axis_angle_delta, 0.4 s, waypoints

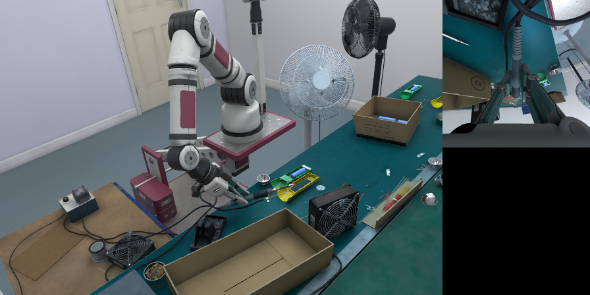R 606 -287 70, 24 56 -80, -80 57 16, 16. Camera 1237 -821 754, -68 52 -51, 66 74 -12

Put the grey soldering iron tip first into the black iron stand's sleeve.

position: -0.8 0.2 1.2; rotation: 0.02 0.02 -1.00 4.3; gripper: 0.0
